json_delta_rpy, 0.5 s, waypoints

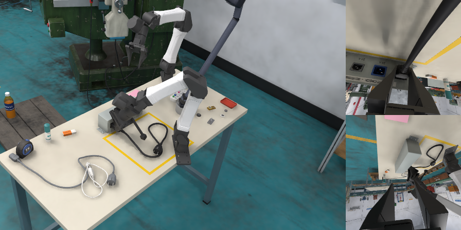R 286 -84 1073, 25 67 -70, -94 33 -3, 50. L 354 212 892, 43 -47 -77, 74 67 0, 32. Camera 418 1539 2039, -18 -77 -61, -98 12 13

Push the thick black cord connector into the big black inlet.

{"right": {"position": {"x": 0.0, "y": 0.0, "z": -0.1}, "rotation": {"roll": 0.0, "pitch": -0.1, "yaw": 0.0}}, "left": {"position": {"x": 2.2, "y": -2.4, "z": -0.5}, "rotation": {"roll": -0.6, "pitch": 0.1, "yaw": -0.4}, "grip": 0.37}}
